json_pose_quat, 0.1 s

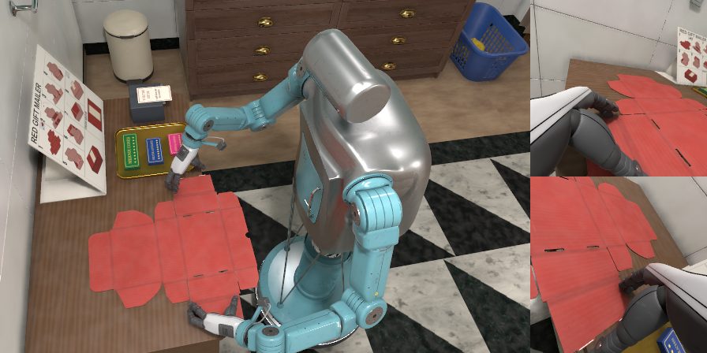R 464 -175 25, -16 -10 -98, 85 49 -19, 96, tips 15 -12 123, 21 106 124, 4 106 125. L 452 249 20, 1 -82 -58, -100 -1 -1, 96, tips 15 12 123, 21 -106 124, 4 -105 125. Base. Camera 534 763 1234, -20 -59 -78, -97 22 8
{"right": {"position": [0.464, -0.175, 0.025], "rotation": [0.046, -0.496, -0.863, 0.085], "gripper": 0.096, "thumb": [0.015, -0.012, 0.123], "index": [0.021, 0.106, 0.124], "middle": [0.004, 0.106, 0.125]}, "left": {"position": [0.452, 0.249, 0.020], "rotation": [0.321, 0.629, -0.626, 0.330], "gripper": 0.096, "thumb": [0.015, 0.012, 0.123], "index": [0.021, -0.106, 0.124], "middle": [0.004, -0.105, 0.125]}, "base": [0.000, 0.000, 0.000]}

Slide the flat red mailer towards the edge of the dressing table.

{"right": {"position": [0.466, -0.175, 0.032], "rotation": [0.051, -0.495, -0.863, 0.090], "middle": [0.004, 0.103, 0.126]}, "left": {"position": [0.455, 0.249, 0.027], "rotation": [0.325, 0.630, -0.626, 0.325], "middle": [0.003, -0.103, 0.125]}}
